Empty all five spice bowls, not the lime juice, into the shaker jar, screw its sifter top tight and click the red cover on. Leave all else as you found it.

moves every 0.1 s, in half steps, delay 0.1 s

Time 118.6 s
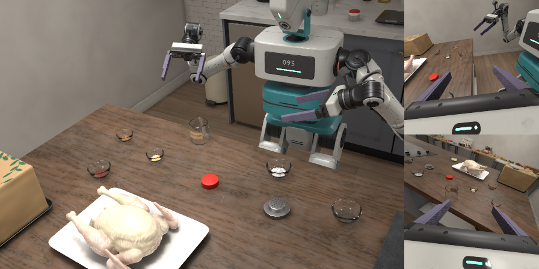C534 R458685628477545414403491521128e475722720 L554683551420538546550502586128e653709551

hold
R500496500 L500496500
R500484500e500484500 L500484500e500484500
R500470500e502470499 L500470500e501470502
R500458500e500458500 L500458500e500458500
R500450500e494450500 L500450500e497454497
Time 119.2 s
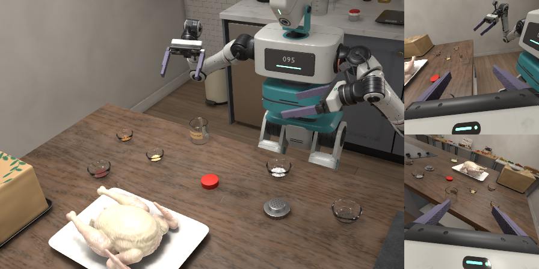C534 R458680628477545414403491521128e474718720 L554678551420538546550502586128e653705551

R500450500e494450500 L500450500e497454497
R500456500e498456501 L500456500e500458500
R500458500e500458500 L500458500e500458500
R500460500e502460499 L500460500e503460501
R500460500e502460499 L500460500e503460501
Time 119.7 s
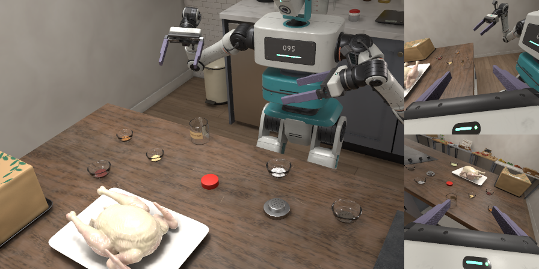C534 R458667628477545414403491521128e473705720 L554665551420538546550502586128e652693550

R500458500e500460500 L500460500e500458500
R500458500e500460500 L500458500e500458500
R500462500e504464499 L500462500e501460502
R500474500e511474500 L500472500e504468505
R500488500e509488501 L500488500e503482503
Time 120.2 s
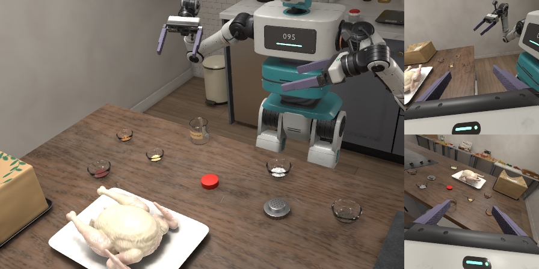C534 R458656628477545414403491521128e474694720 L554654551420538546550502586128e653681550

hold
hold
hold
hold
hold
B507500492
